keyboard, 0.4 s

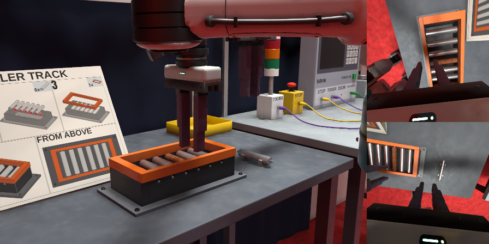R 159 123 883, 0 100 0, 77 0 64, 26. L 16 218 762, 0 100 0, -64 0 77, 36. Base. Camera 331, 0 22 98, 100 1 0

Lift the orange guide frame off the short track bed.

L> f16 s1
